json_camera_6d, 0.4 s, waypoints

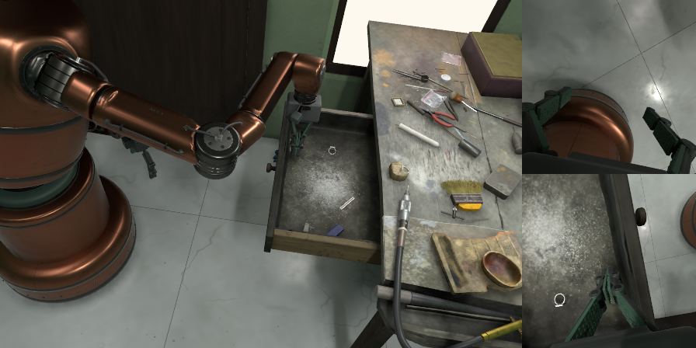R 107 -75 1290, -8 75 66, -99 -11 1, 0. L -445 -37 1603, -7 62 78, 61 64 -46, 138. Camera 1584, 6 -62 -78
{"right": {"position": [0.107, -0.075, 1.290], "rotation": [-0.079, 0.655, -0.751, -0.994, -0.112, 0.007], "gripper": 0.000}, "left": {"position": [-0.445, -0.037, 1.603], "rotation": [0.792, -0.442, 0.421, 0.607, 0.645, -0.465], "gripper": 0.138}}

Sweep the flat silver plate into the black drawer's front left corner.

{"right": {"position": [0.111, -0.119, 1.328], "rotation": [-0.084, 0.698, -0.711, -0.994, -0.110, 0.010], "gripper": 0.000}, "left": {"position": [-0.445, -0.037, 1.603], "rotation": [0.792, -0.443, 0.420, 0.607, 0.644, -0.466], "gripper": 0.138}}
